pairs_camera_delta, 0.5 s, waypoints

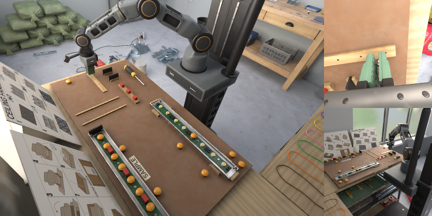R -390 -201 1030, -9 70 70, -63 -59 50, 8. Base. Camera 680, 9 -70 -71

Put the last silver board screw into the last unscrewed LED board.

position x=+157 y=+58 z=-75 rotation rx=+0.1 ry=+0.1 rz=-0.1 grip=-8 | base forward=+0 left=+0 turn_left=+0.0
